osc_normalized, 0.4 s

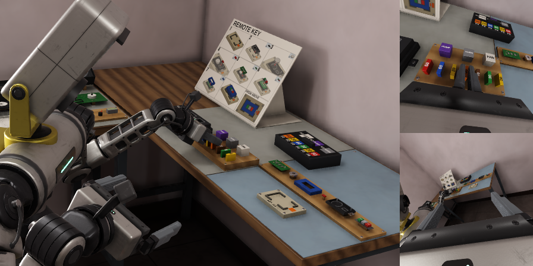R 327 -263 289, 38 91 -15, 83 -41 -37, 110. L 359 615 47, 68 51 -53, 59 -80 0, 8. Base. Camera 502 -1175 792, -10 92 -37, 99 13 7

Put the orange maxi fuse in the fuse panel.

[0.000, 0.000, 0.000, 0.000, 0.000, 0.000, -1.00, -0.025, 0.030, 0.251, 0.000, 0.000, 0.000, 0.99, 0.000, 0.000, 0.000]
